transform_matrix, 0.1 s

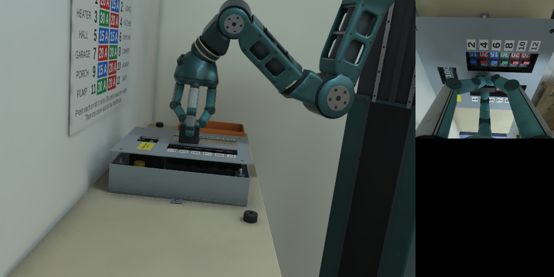R 391 -185 118, 5 1 -100, -36 93 -1, 5, tips 0 -6 148, 5 3 151, -17 10 153. Base. Camera 901 513 300, -61 -76 -23, -79 60 10
matrix: -0.932 -0.360 0.048 0.391 -0.360 0.933 0.012 -0.185 -0.049 -0.006 -0.999 0.118; gripper: 0.005; thumb: 0.000 -0.006 0.148; index: 0.005 0.003 0.151; middle: -0.017 0.010 0.153
base: 0.000 0.000 0.000

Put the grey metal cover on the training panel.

matrix: -0.932 -0.360 0.048 0.389 -0.360 0.933 0.008 -0.187 -0.047 -0.009 -0.999 0.112; gripper: 0.033; thumb: 0.000 0.015 0.132; index: -0.028 -0.017 0.116; middle: 0.023 -0.013 0.118
